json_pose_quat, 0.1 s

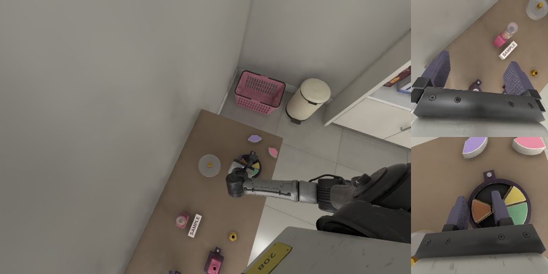R 265 -316 44, 31 -71 -63, -92 -40 0, 41. L 147 207 217, 68 -30 -67, -40 -91 0, 94. Base. Head -39 69. Camera 203 -35 933, 28 -23 -93, -63 -78 0
{"right": {"position": [0.265, -0.316, 0.044], "rotation": [0.235, 0.756, -0.493, 0.360], "gripper": 0.041}, "left": {"position": [0.147, 0.207, 0.217], "rotation": [0.085, 0.894, -0.189, 0.398], "gripper": 0.094}, "base": [0.000, 0.000, 0.000], "head": [-0.680, 1.200]}

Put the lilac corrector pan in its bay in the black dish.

{"right": {"position": [0.265, -0.316, 0.046], "gripper": 0.048}, "left": {"position": [0.148, 0.207, 0.217]}, "head": [-0.678, 1.200]}
